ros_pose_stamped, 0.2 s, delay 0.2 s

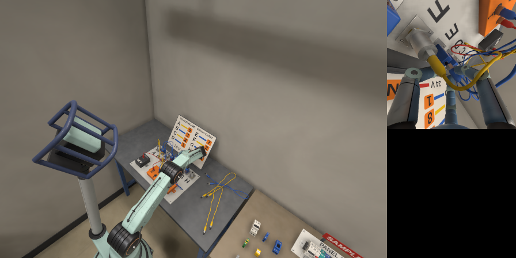R 589 269 83, -19 70 -69, -31 62 72, 19, tips 0 -25 147, 12 8 146, -13 5 146. Base. Camera -92 -408 1191, 60 48 -64, 67 -74 7
pose: {position: {x: 0.5890, y: 0.2692, z: 0.0834}, orientation: {x: 0.183, y: -0.900, z: -0.395, w: 0.024}}
gripper: {position: 0.0191}
thumb: {thumb_x: 0.0000, thumb_y: -0.0247, thumb_z: 0.1468}
index: {index_x: 0.0123, index_y: 0.0077, index_z: 0.1462}
middle: {middle_x: -0.0125, middle_y: 0.0048, middle_z: 0.1458}
base: {forward: 0.0000, left: 0.0000, turn_left: 0.000}

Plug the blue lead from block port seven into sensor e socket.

pose: {position: {x: 0.5891, y: 0.2687, z: 0.0808}, orientation: {x: 0.183, y: -0.900, z: -0.395, w: 0.024}}
gripper: {position: 0.0043}
index: {index_x: 0.0025, index_y: 0.0066, index_z: 0.1425}
middle: {middle_x: -0.0037, middle_y: 0.0044, middle_z: 0.1422}
base: {forward: 0.0000, left: 0.0002, turn_left: 0.000}
